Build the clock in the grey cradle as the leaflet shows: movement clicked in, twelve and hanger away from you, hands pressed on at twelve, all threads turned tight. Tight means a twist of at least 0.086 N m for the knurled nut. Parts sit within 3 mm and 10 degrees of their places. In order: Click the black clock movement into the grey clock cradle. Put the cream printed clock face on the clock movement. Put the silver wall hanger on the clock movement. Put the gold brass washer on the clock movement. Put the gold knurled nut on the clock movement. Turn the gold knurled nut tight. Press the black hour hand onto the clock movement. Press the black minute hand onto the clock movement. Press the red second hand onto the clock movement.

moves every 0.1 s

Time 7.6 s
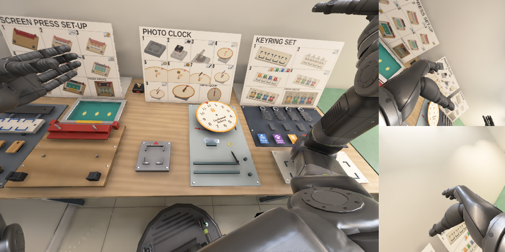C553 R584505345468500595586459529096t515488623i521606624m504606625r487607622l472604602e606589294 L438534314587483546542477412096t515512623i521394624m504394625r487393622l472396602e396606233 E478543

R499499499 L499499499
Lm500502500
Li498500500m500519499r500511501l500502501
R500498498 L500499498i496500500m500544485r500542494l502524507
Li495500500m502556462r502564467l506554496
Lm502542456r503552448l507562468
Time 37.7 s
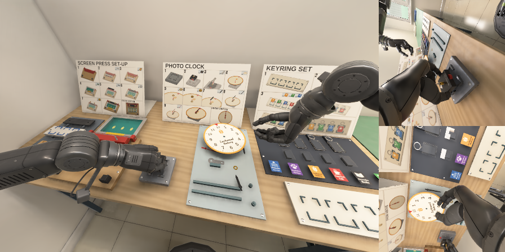C543 R557577328430553548544585470017t515530624i524563625m506562625r490540566l479539559e624536250 L466601312513580558403497526032t516485624i514422625m506455563r490457556l478458550e367555260 E510532

L500504499t501460487i506540486
hold
hold
Lt507461488
Lt512461488
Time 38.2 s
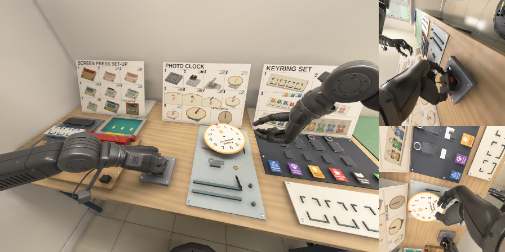C543 R557577328430553548544585470017t515530624i524563625m506562625r490540566l479539559e624536250 L466602312513580558403497526030t507484623i524422626m506455563r490457556l478458550e367555260 E510532

Lt514464490i496538487
Lt514468492i495534489
Lt513470493i492532490
Lt513472494i489530491
Lt512472494i497526493
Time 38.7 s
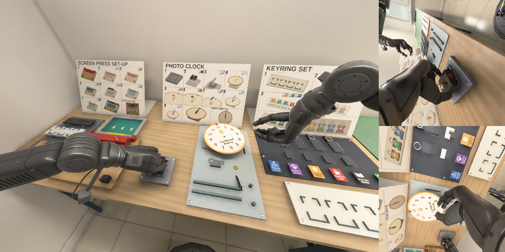C543 R557577328430553548544585470017t515530624i524563625m506562625r490540566l479539559e624536250 L466602312513580558403497526033t521487624i513423625m506455563r490457556l478458550e367555260 E510532

Lt503472494i503523495
Lt497474495i503522496
hold
Lt495477496i503521496
Lt497479497i503520497
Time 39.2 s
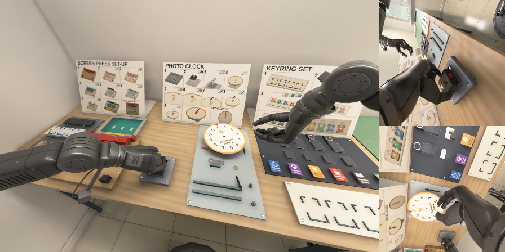C543 R557577328430553548544585470017t515530624i524563625m506562625r490540566l479539559e624536250 L466602312513580558403497526033t519487624i513422625m506455563r490457556l478458550e367555260 E510532

Lt497480497i503519497
hold
Lt499481497i503518497
hold
Lt500482498
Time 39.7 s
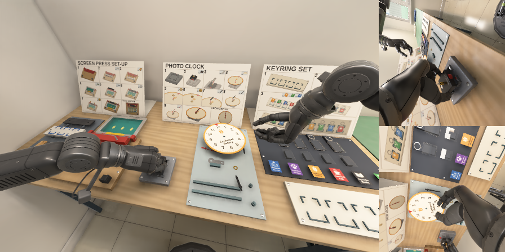C543 R557577328430553548544585470017t515530624i524563625m506562625r490540566l479539559e624536250 L466602312513580558403497526033t517487624i514421626m506455563r490457556l478458550e367555260 E510532

hold
hold
L502498497494499500500
L503497495489498500500t499482497i502517497
L503497496489498500500
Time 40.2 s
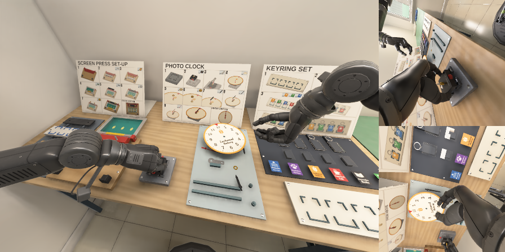C543 R557577328430553548544585470017t515530624i524563625m506562625r490540566l479539559e624536250 L467601311512585551403499524034t516487625i515422625m506455563r490457556l478458550e368555262 E510532

L502499497494499500500
L501499498
hold
hold
hold
L500501499496498499500
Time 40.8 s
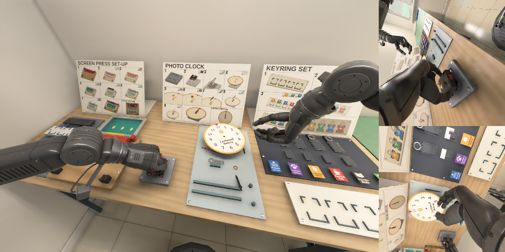C543 R557577328430553548544585470017t515530624i524563625m506562625r490540566l479539559e624536250 L467601310512587548403500524034t515487624i515422625m506455563r490457556l478458550e369555263 E510532

L500502499493496499500
L499502499
L499502500
L501502501
L502501502
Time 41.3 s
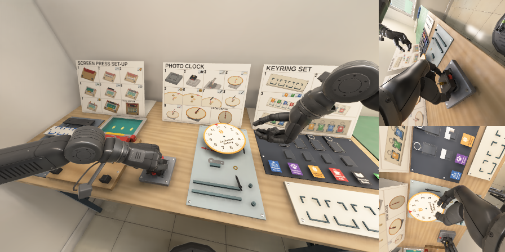C543 R557577328430553548544585470017t515530624i524563625m506562625r490540566l479539559e624536250 L467603310511590543402502521033t515486624i515421625m506455563r490457556l478458550e369555264 E510532

L502500502501500500500
L500500502503500499500
L499501501506500499500
L498502499508500499500
L500503498507500499500
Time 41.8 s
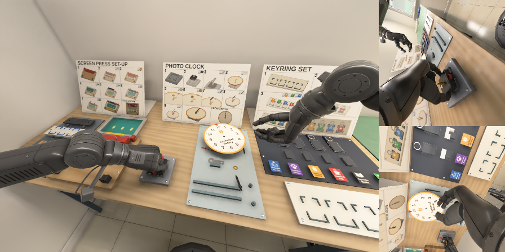C543 R557577328430553548544585470017t515530624i524563625m506562625r490540566l479539559e624536250 L467604311512586550402502521033t516486624i515421625m506455563r490457556l478458550e368556263 E510532

L501503497506500499500
L500501497
L499500496
hold
hold
L500499498
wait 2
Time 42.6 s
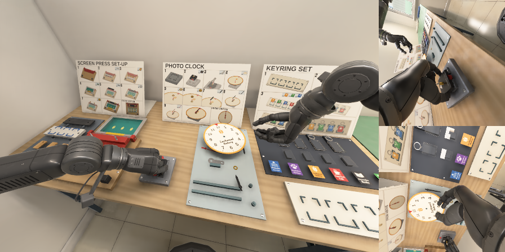C543 R557577328430553548544585470017t515530624i524563625m506562625r490540566l479539559e624536250 L467604310512584553402502521033t514486624i514421625m506455563r490457556l478458550e368556261 E510532

L500500498t502474495i504527494m500500501l501500501
L500501498t503465491i505535490
L500504498t503464491i505536490
L500506498i504536489
L500509498m500500499
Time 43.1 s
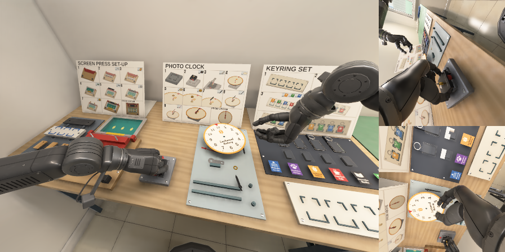C543 R557577328430553548544585470017t515530624i524563625m506562625r490540566l479539559e624536250 L467605310513583554402502520033t512486624i514422625m506455563r490457556l478458551e368556261 E510532

L500511498
L500511499
L499512500
hold
hold
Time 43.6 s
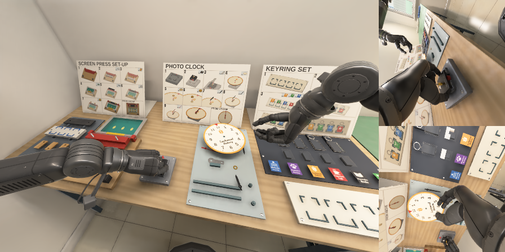C543 R557577328430553548543585470017t515530624i524563625m506562625r490540566l479539559e624536251 L467606311513583555402502520033t511486624i513422625m506455563r490457556l478458551e367557261 E510532

L500507500
L500503500
L500500500
L500499500
hold
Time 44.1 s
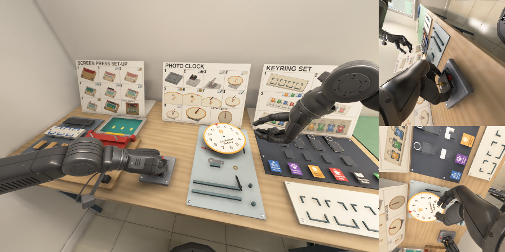C543 R557577328430553548544585470017t515530624i524563625m506562625r490540566l479539559e624536250 L467605310512584553402502520033t512486624i513422625m506455563r490457556l478458551e368556261 E510532

hold
L499497499
L499494499
L500494499
hold
hold
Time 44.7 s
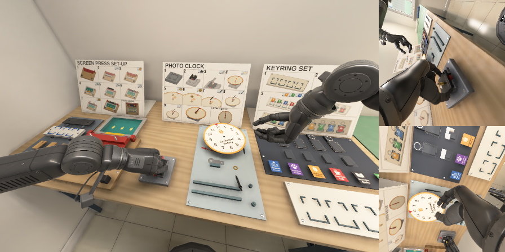C543 R557577327430553548544585470017t515530624i524563625m506562625r490540566l479539559e624536249 L467604310512584552402501521033t514486624i514422625m506455563r490457556l478458551e368556260 E510532

Lt502464490
hold
Lt501481497i503519497
Lt501500500i500501500
Lt500501500i500499500
Lt500502500i499499500
Lt500502500i500499500
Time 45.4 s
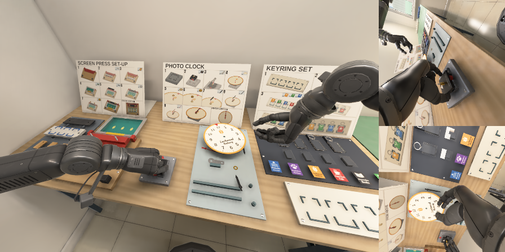C543 R557576327430553548544585470017t515530624i524563625m506562625r490540566l479539559e624536250 L467604310513584553402502521036t514489624i514419625m506455563r490457556l478458551e368556261 E510532

Lt500502500i500498500
L500499500t500507500i500493500m500501504r500502503l500502502
Lt501506500i501493500m500502507r500501503l501502503
Lt501504500i501496500m500501509r500502506l501502506
Lt501500500l500501505
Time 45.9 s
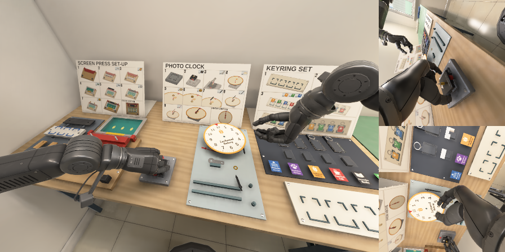C543 R557577328430553548544585470017t515530624i524563625m506562625r490540566l479539559e624536250 L467604310513584553402502521045t515495624i515412626m506457570r490459561l479461556e368556261 E510532

L500496498m500499505
L499489497r500500502l500500502
L499480494r500500502l500500502
L498472491r500500502
L498469490r500500502
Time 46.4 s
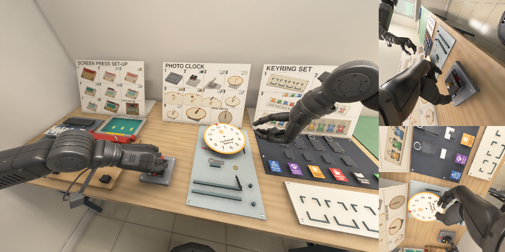C543 R557577328430553548544585470017t515530624i524563625m506562625r490540566l479539559e624536250 L466596308513584553402502521045t515494624i515413626m506456574r490459565l478461559e367555259 E510532

L498472491
L499481494r500501501
L500490497l501500500
hold
hold
L500499499
